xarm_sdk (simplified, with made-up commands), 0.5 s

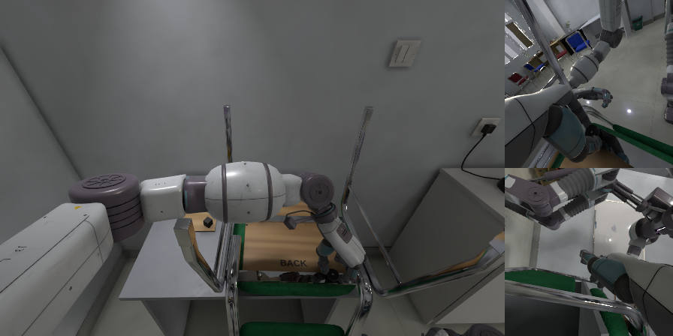R 441 -319 696, 62 69 -37, -61 72 33, 0, tips 83 118 98, 33 101 130, 7 105 137. L 532 -224 837, 1 -1 -100, 64 77 0, 10, tips 30 -36 153, 23 -79 155, 8 -55 78. Base. Head 0 35. Camera 226 0 1401, 81 0 -58, 0 -100 0
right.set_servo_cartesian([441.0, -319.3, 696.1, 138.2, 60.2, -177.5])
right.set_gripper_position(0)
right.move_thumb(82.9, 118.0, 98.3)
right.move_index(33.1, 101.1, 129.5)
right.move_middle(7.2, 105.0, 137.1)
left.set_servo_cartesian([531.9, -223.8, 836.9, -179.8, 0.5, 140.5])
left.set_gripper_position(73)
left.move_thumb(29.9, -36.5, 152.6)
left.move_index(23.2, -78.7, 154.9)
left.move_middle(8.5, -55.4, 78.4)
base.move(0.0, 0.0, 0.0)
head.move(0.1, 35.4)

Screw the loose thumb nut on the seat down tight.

right.set_servo_cartesian([440.8, -319.3, 696.3, 138.1, 60.2, -177.5])
right.move_thumb(83.7, 118.0, 98.6)
right.move_index(33.5, 101.2, 129.9)
right.move_middle(7.2, 105.2, 137.1)
left.set_servo_cartesian([531.1, -225.7, 838.0, -180.1, 0.2, 123.1])
left.set_gripper_position(0)
left.move_thumb(22.6, -73.2, 137.5)
left.move_index(30.2, -40.2, 137.7)
left.move_middle(8.5, -56.2, 78.6)
base.move(0.1, 0.0, 0.0)
